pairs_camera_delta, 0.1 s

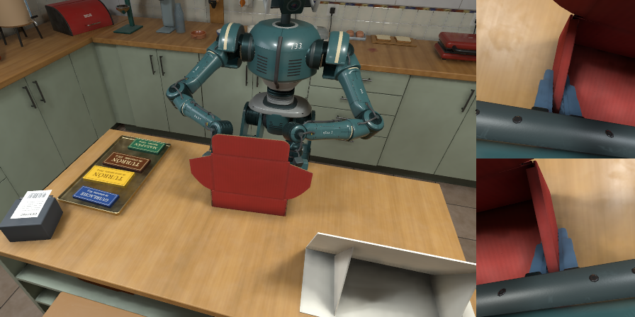R -74 105 1069, -9 97 24, -98 -12 12, 9. L 163 118 1026, -8 97 24, -99 -11 13, 9. Base. Camera 778, 0 -78 -63

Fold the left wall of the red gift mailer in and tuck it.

R: position x=+0 y=+9 z=+7 rotation rx=+0.3 ry=-0.7 rz=+1.4 grip=-9 | L: position x=+1 y=+14 z=+10 rotation rx=+0.8 ry=-0.2 rz=+0.4 grip=-1 | base forward=+0 left=+0 turn_left=+0.0
